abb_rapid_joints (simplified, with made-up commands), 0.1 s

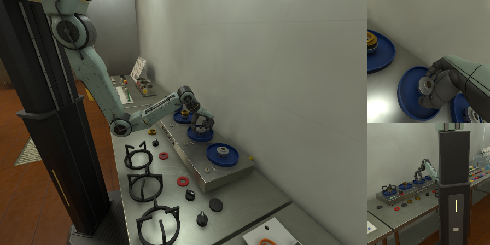R joints -18 10 112 10 -87 -14, 566 218 111, 0 0 -100, 82 58 0, 63, tips 19 14 149, 31 96 150, 8 96 150, -13 50 72. Torso joints 720. Base. Camera 579 -609 603, -12 87 -48, 99 16 4
MoveAbsJ [-18.2,10.3,112.0,10.3,-86.7,-14.2], v10, fine, tool0;
g_MoveTo 62.8;
Set_thumb [19.2,13.9,148.8];
Set_index [30.9,95.9,150.3];
Set_middle [7.6,95.8,150.2];
Set_ring [-13.4,49.8,72.4];
Set_torso [719.6];
Set_base [0.0,0.0,0.0];

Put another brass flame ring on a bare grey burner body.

MoveAbsJ [-18.2,10.4,112.2,10.3,-86.9,-14.1], v10, fine, tool0;
g_MoveTo 62.1;
Set_thumb [19.2,14.9,148.8];
Set_index [30.9,96.9,150.3];
Set_middle [8.6,96.8,150.2];
Set_ring [-13.4,48.8,78.4];
